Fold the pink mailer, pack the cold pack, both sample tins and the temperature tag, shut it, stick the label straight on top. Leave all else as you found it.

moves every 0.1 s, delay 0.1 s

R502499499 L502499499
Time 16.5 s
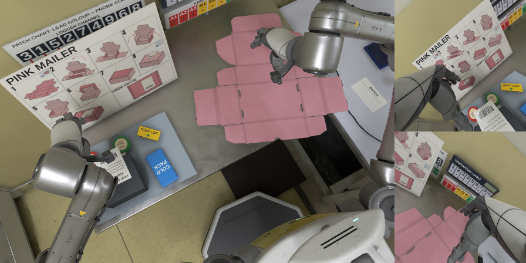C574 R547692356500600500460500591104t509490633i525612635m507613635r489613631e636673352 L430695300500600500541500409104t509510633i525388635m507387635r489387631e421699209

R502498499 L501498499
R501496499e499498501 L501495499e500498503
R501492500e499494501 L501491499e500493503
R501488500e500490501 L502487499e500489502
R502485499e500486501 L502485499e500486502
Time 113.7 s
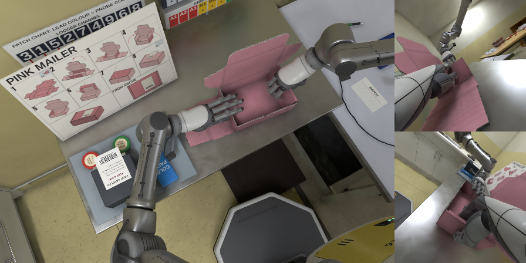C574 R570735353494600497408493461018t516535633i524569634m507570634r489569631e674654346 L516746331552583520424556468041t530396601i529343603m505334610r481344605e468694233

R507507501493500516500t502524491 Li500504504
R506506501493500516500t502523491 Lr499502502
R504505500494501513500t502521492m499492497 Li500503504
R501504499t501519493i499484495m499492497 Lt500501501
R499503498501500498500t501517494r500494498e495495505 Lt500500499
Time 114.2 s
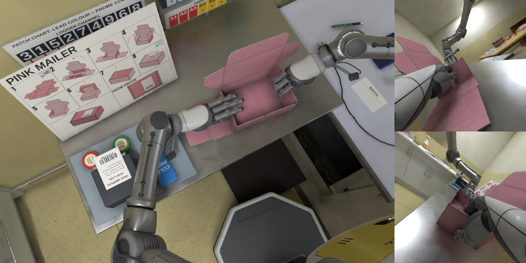C574 R571736354470595487413467464013t517541631i524570635m507570635r489571631e680663339 L516746331552583520424556468040t530396602i529345604m505334610r481345606e468694233

R496504497504500489500t500516494 Li501505506r499502502
R495504497506500484500t500516494 Li501506506r499502502
R495505496507500482500t500517494r500496499 Li501505504
R496506496507500482500t500518493i498488496m500495498r500498500 Li501505504
R496507496507500483500t500519492m500496499 Li501501501r500502502
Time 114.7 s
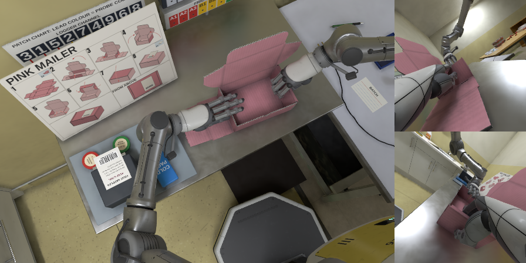C574 R571736353487599494409485462011t517540632i525567634m506568634r489568630e675653346 L516746331552583520424556467039t530396600i528347606m505334610r480345606e468694233

R497507497506501487500t501520492r500498500 Lt499502503
R499507498503501493500t502521492 Lt500499500
Rt502521491 Lt500499500i500502503r500502503
Rt502522491r500498500 Li500502503
Rt502521491 Lt500501500i500502502r500501502
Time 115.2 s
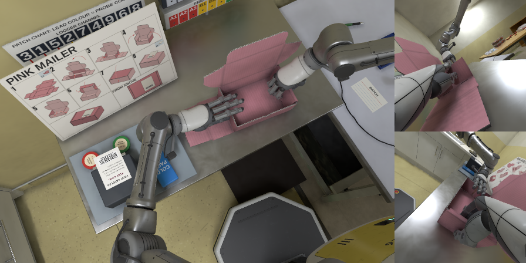C574 R570736353504600501408504462012t517538632i524566633m506567633r489567630e669649349 L516746331552583520424556468040t530396602i529345605m505334610r481345606e468694233

Rt502521492 Lt500501501r500500501
Rt502521492r500497499 Lt500500499
R501506499498500503500t502521491 Lt500499500i500502502r500501502
R503506499496500509500t502522491 Li500502503r500504505
R504505500494500515500t502522491 Lt500499499r500505506
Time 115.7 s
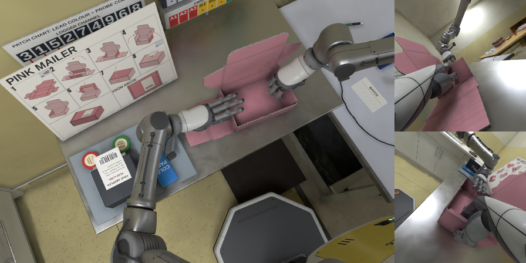C574 R570736353503600500408503462012t517538632i524566633m506567633r489566631e669649349 L516746331552583520424556468039t530396601i529346605m505334610r481341602e468694233

R504504500493500517500t502521492 Li500502502r500506506
R504504500492500517500t501519493 Li499502502r499506506
R502503500492500517500t501517493r500496499 Lr498507507
R501502499494500514500t501517494i499487496m500494498e509524485 Lr497502501
R499501499497500508500t500516495i499487496r500496499 Lr497501499
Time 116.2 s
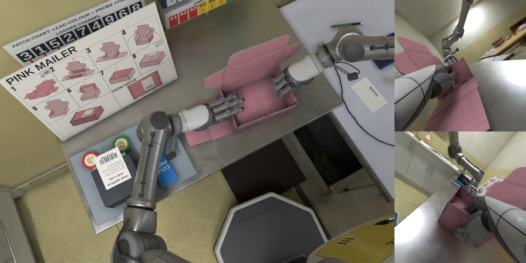C574 R571736353475596489411473463004t518545630i524565633m506566633r489566631e678658342 L516746331552583521424556469039t531395600i529346606m505334610r483345607e467694233

R498501499501500499500t500516494i499486495 Li500500501r497501499
R496501498504500490500t500516494r500495498 Lr497501499
R495502497506500484500t500516493 Lr497501499
R494503497507500483500t500516493 Lt500500501i501504504r497501498
R495503497507501483500t500517493r500497499e474474519 Li501505505r496500497
